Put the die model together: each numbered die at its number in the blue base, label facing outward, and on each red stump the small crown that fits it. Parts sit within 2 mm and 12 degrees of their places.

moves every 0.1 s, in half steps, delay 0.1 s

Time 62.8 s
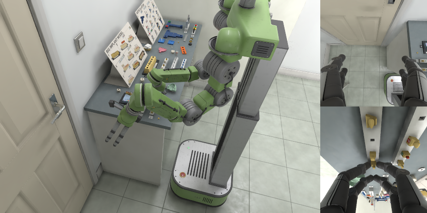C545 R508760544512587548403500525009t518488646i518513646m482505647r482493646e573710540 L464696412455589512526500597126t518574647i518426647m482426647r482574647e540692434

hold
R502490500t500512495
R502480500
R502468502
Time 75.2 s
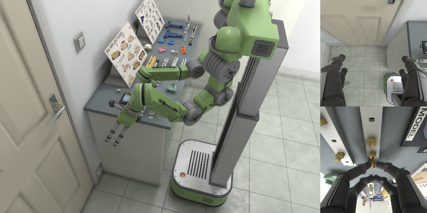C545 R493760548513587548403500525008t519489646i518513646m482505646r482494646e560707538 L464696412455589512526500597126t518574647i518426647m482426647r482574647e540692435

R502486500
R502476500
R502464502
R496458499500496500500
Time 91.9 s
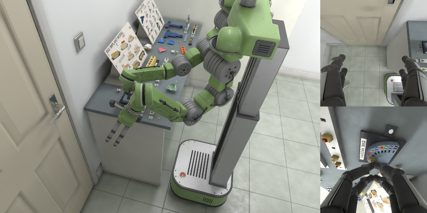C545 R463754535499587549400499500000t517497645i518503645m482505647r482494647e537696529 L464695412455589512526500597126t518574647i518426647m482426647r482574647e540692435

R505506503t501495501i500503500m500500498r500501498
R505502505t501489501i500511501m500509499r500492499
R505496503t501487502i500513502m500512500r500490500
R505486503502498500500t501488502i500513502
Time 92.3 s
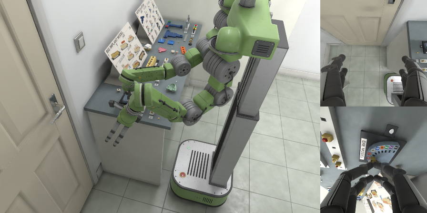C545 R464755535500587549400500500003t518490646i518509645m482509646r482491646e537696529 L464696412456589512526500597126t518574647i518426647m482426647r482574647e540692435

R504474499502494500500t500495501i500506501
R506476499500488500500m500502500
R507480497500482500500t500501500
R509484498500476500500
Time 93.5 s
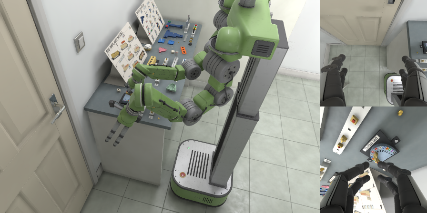C545 R466745532474587542415500447018t518483647i518517647m482517647r482483647e553705532 L464696412456589512526500597126t518574647i518426647m482426647r482574647e540692435

R510486494500462500500
R510486494500462502500
R512486492500462502500
R512484492500462500500
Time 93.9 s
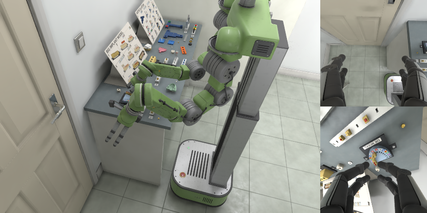C545 R467742530463587533432500426018t518483647i518517647m482517647r482483647e560708535 L464696412456589512526500597126t518574647i518426647m482426647r482574647e540692435

R510484494500462500500
R510486494500462500500
R512488492500462500500
R512486492500462500500
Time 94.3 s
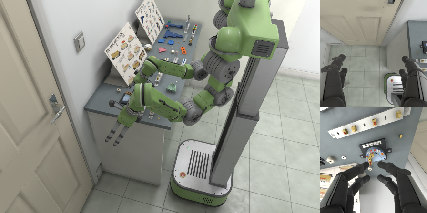C545 R469739528455587522455500411018t518483647i518517647m482517647r482483647e565710538 L464696412456589512526500597126t518574647i518426647m482426647r482574647e540692435

R512484492500462500500
R510484494500462500500
R510486494500462500500
R512486492500460500500
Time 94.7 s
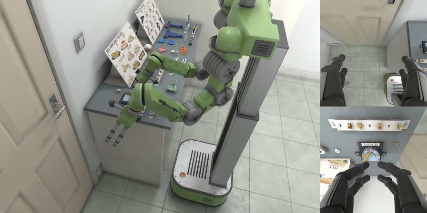C545 R471736526451587510481500402018t518483647i518517647m482517647r482483647e570711540 L464695412455589512526500597126t518574647i518426647m482426647r482574647e540692435

R512486492500460500500
R512486492500462500500
R512484492498462502500
R514486493498462500500
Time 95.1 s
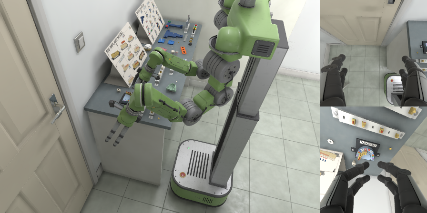C545 R473734524450587496509500400018t518483647i518517647m482517647r482483647e572711542 L464696412455589512526500597126t518574647i518426647m482426647r482574647e540692434

R514486493500462500500
R512484492500462500500
R512486492500462500500
R512486492500462500500
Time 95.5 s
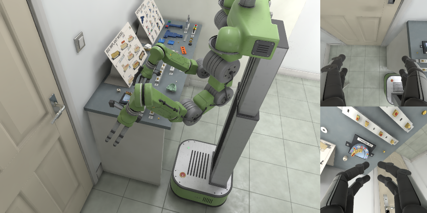C545 R475731522453587482535500406018t518483647i518517647m482517647r482483647e573711544 L464696412455589512526500597126t518574647i518426647m482426647r482574647e540692434

R514484493500462500500
R514484493500460500500
R513486495498460500500
R511486494498462500500
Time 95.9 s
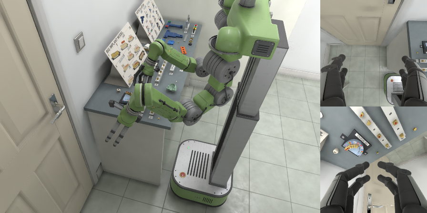C545 R477728519460587470560500420018t518483647i518517647m482517647r482483647e571709545 L464696412455589512526500597126t518574647i518426647m482426647r482574647e540692434

R513486495500462500500
R514484493500462500500
R514484493500462500500
R514484493500462500500
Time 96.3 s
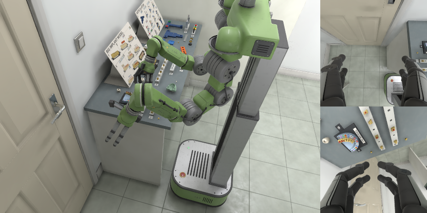C545 R480725518469587460579500439018t518483647i518517647m482517647r482483647e568707546 L464696412455589512526500597126t518574647i518426647m482426647r482574647e540692434

R513486495500464500500
R511488496500468500500
R511490496500472500500
R509490496500476500500
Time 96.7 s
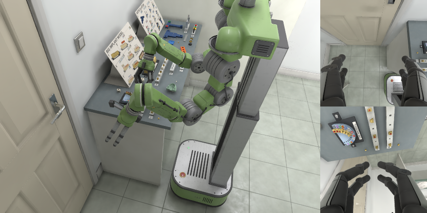C545 R482723516480587454592500460018t518483647i518517647m482517647r482483647e564704547 L464696412455589512526500597126t518574647i518426647m482426647r482574647e540692434

R509492498500480500500
R507492497500484500500
R506494499500488500500
hold
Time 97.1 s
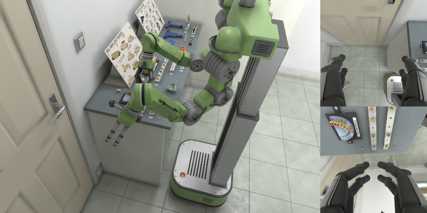C545 R484721515486587452596500473018t518483647i518517647m482517647r482483647e562701547 L464696412455589512526500597126t518574647i518426647m482426647r482574647e540692434

R504498501
hold
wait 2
R502508502e502500500 L504506501e498508500
R502520502e502514500 L504520501e500520500
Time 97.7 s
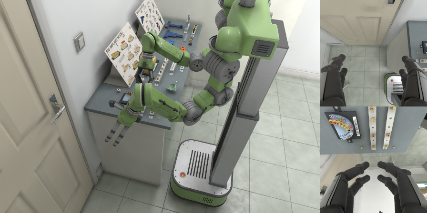C545 R484721515487587452597500474018t518483647i518517647m482517647r482483647e561701547 L464696412455589512526500597126t518574647i518426647m482426647r482574647e540692434

R504536501e502530500 L502534500e500534502
R504546501e502540500 L502546502e500544502
R502544500e500542500 L502542502e500544500
R502542502e498542500 L504542501e500544500
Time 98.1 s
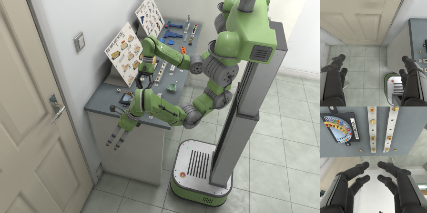C545 R484729515487587452597500474018t518483647i518517647m482517647r482483647e562706547 L464704412456589512526500597126t518574647i518426647m482426647r482574647e540698435

R502540502e498542500 L504540501e498542500
R504542501e500542500 L503540503e498542500
R504540501e498542500 L502538502e498540500
R502538500e498542500 L502538500e498540500
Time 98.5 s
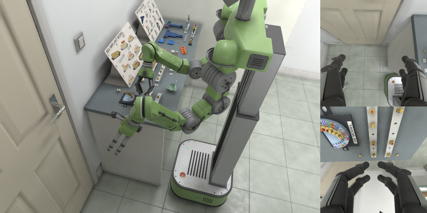C545 R484739515487587452597500474018t518483647i518517647m482517647r482483647e562717547 L464713412455589512526500597126t518574647i518426647m482426647r482574647e540709435

R502538502e498540502 L502538500e498540500
R502538500e498540500 L502538500e498540500
R502540500e498540500 L503538503e498540500
R502536500e498538502 L503534503e498536500
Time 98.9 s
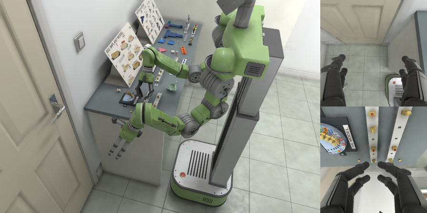C545 R484746515487587452597500474018t518483647i518517647m482517647r482483647e562723547 L464721412456589512526500597126t518574647i518426647m482426647r482574647e540716435

R503524503e496532501 L502524500e496528499
Re496518501 Le497514497
hold
R502498500 L503496503
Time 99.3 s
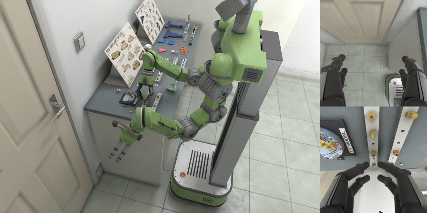C545 R484750515487587452597500474018t518483647i518517647m482517647r482483647e562730547 L464725412456589512526500597126t518574647i518426647m482426647r482574647e540721434

hold
hold
R502512500
R502524500498498500500
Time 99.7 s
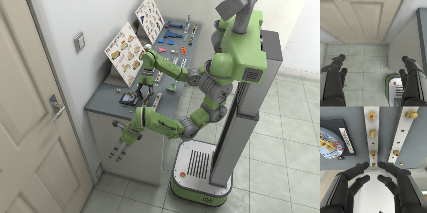C545 R484751515487587452597500474018t518483647i518517647m482517647r482483647e562730547 L464725412455589512526500597126t518574647i518426647m482426647r482574647e540721435

R502534500
R502536502
R502530500
R502522500
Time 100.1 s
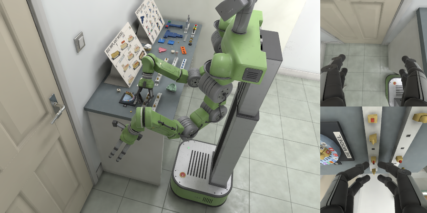C545 R484758515488586451597499475018t518483647i518517647m482517647r482483647e563732547 L464725412456589512526500597126t518574647i518426647m482426647r482574647e540721434

R502512500
hold
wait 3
Rt500506500i500494500m500494500r500506500
hold
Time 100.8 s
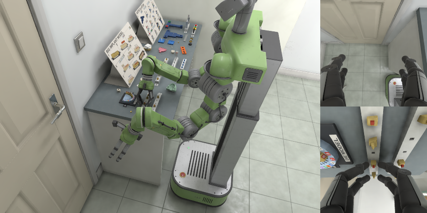C545 R484760515488586451597499475018t518483647i518517647m482517647r482483647e564733547 L464725412455589512526500597126t518574647i518426647m482426647r482574647e540721435

Rt500506500r500506500
Ri500499500m500494500r500506500
Rt500501499i500499499m500494499r500506499
Rm500494500r500506500
